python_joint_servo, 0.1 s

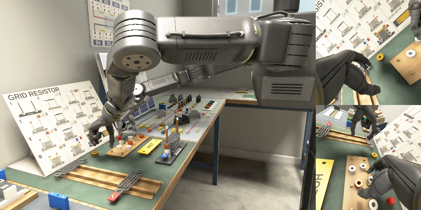R joints 71 16 -90 46 120 -53 -40, 603 -25 51, -29 17 -94, 52 86 0, 28, tips 12 11 105, 13 68 106, 5 36 62, -9 34 55, -18 33 50. L joints 96 32 -125 92 50 -45 84, 604 147 77, 0 0 -100, -100 2 0, 53, tips 13 -6 105, 20 -71 105, 5 -72 105, -8 -34 55, -18 -32 50. Torso joints 737. Base. Camera 133 766 378, 38 -90 -22, -92 -38 -2
right.servo_j([1.247, 0.280, -1.567, 0.808, 2.102, -0.925, -0.690])
right.gripper.move(0.028)
right.move_thumb(0.012, 0.011, 0.105)
right.move_index(0.013, 0.068, 0.106)
right.move_middle(0.005, 0.036, 0.062)
right.move_ring(-0.009, 0.034, 0.055)
right.move_little(-0.018, 0.033, 0.050)
left.servo_j([1.673, 0.565, -2.177, 1.602, 0.873, -0.780, 1.475])
left.gripper.move(0.053)
left.move_thumb(0.013, -0.006, 0.105)
left.move_index(0.020, -0.071, 0.105)
left.move_middle(0.005, -0.072, 0.105)
left.move_ring(-0.008, -0.034, 0.055)
left.move_little(-0.018, -0.032, 0.050)
torso.move(0.737)
base.move(0.000, 0.000, 0.000)

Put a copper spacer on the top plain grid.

right.servo_j([1.246, 0.276, -1.572, 0.799, 2.111, -0.923, -0.699])
right.move_middle(0.005, 0.037, 0.061)
left.servo_j([1.595, 0.575, -2.156, 1.345, 1.002, -0.629, 1.227])
left.move_middle(0.005, -0.071, 0.105)
left.move_ring(-0.008, -0.034, 0.056)
left.move_little(-0.018, -0.033, 0.050)
torso.move(0.739)
